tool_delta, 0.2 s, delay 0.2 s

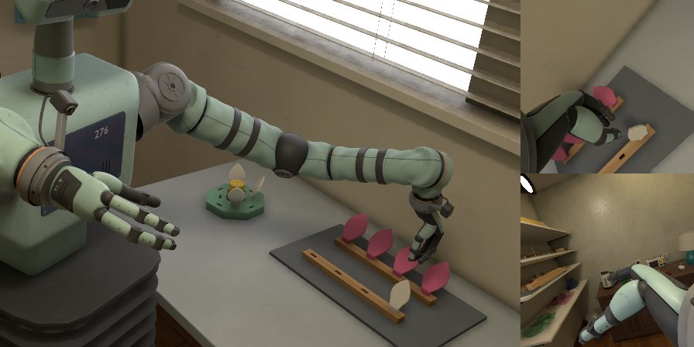R -70 404 668, 90 38 20, 28 -17 -94, 81, tips 13 -10 103, 18 89 104, 3 90 105. L 397 800 1246, -35 90 -27, -70 -44 -56, 15, tips 12 -26 105, 18 -53 105, 3 -53 106. Base. Camera 937, 4 46 89, 100 -9 0

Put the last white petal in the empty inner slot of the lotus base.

R500499499500500500500 L506499524501502498501t500499500i500499500m500500500 B500500500
